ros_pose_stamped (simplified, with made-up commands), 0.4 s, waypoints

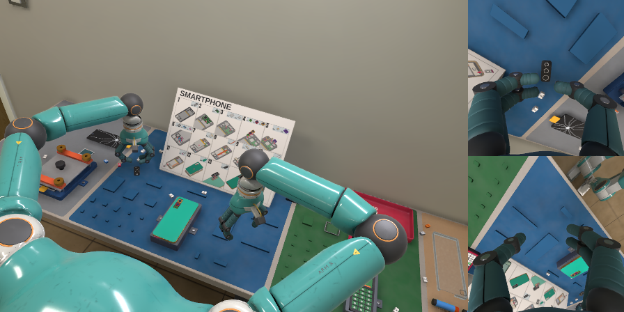R 423 -147 127, 1 1 -100, -73 69 0, 65, tips 0 -42 146, 12 40 146, -12 40 146. L 603 301 45, -2 2 -100, -53 85 3, 20, tips 0 20 129, 12 -17 130, -12 -17 130. Base. Camera -161 -262 881, 73 20 -65, 34 -94 9
right_pose: {position: {x: 0.4229, y: -0.1468, z: 0.1267}, orientation: {x: -0.396, y: 0.918, z: 0.004, w: 0.006}}
right_gripper: {position: 0.0648}
right_thumb: {thumb_x: 0.0000, thumb_y: -0.0416, thumb_z: 0.1455}
right_index: {index_x: 0.0115, index_y: 0.0401, index_z: 0.1464}
right_middle: {middle_x: -0.0115, middle_y: 0.0405, middle_z: 0.1463}
left_pose: {position: {x: 0.6026, y: 0.3014, z: 0.0453}, orientation: {x: 0.277, y: -0.961, z: -0.012, w: 0.005}}
left_gripper: {position: 0.0203}
left_thumb: {thumb_x: 0.0000, thumb_y: 0.0200, thumb_z: 0.1293}
left_index: {index_x: 0.0115, index_y: -0.0172, index_z: 0.1303}
left_middle: {middle_x: -0.0115, middle_y: -0.0175, middle_z: 0.1301}
base: {forward: 0.0000, left: 0.0000, turn_left: 0.000}

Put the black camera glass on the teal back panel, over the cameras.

right_pose: {position: {x: 0.4226, y: -0.1463, z: 0.1268}, orientation: {x: -0.397, y: 0.918, z: 0.003, w: 0.005}}
right_gripper: {position: 0.0651}
right_thumb: {thumb_x: 0.0000, thumb_y: -0.0415, thumb_z: 0.1455}
right_index: {index_x: 0.0115, index_y: 0.0406, index_z: 0.1466}
right_middle: {middle_x: -0.0115, middle_y: 0.0406, middle_z: 0.1463}
left_pose: {position: {x: 0.6040, y: 0.3012, z: 0.0361}, orientation: {x: 0.274, y: -0.962, z: -0.010, w: 0.004}}
left_thumb: {thumb_x: 0.0000, thumb_y: 0.0190, thumb_z: 0.1293}
left_index: {index_x: 0.0115, index_y: -0.0183, index_z: 0.1303}
left_middle: {middle_x: -0.0115, middle_y: -0.0185, middle_z: 0.1303}
